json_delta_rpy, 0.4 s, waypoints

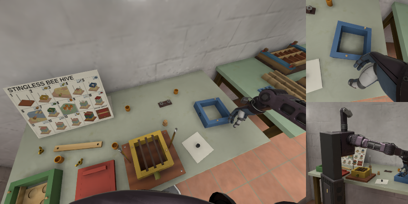R 432 -376 107, -53 27 -80, 80 -14 -58, 34, tips 13 16 105, 20 62 105, 5 63 105, -8 34 56, -17 33 50. Base. Camera 125 3 644, 60 5 -80, 8 -100 0

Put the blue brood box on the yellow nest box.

{"arm": {"position": {"x": 51.2, "y": -6.6, "z": 4.7}, "rotation": {"roll": -9.9, "pitch": -1.4, "yaw": -23.6}, "thumb": {"thumb_x": -0.1, "thumb_y": 0.0, "thumb_z": 0.0}, "index": {"index_x": -0.2, "index_y": -0.4, "index_z": 0.0}, "middle": {"middle_x": 0.0, "middle_y": -0.5, "middle_z": 0.2}, "ring": {"ring_x": -0.8, "ring_y": 0.0, "ring_z": -0.5}, "little": {"little_x": -0.4, "little_y": -0.1, "little_z": -0.5}}, "base": {"forward": -0.1, "left": 0.1, "turn_left": 0.0}}
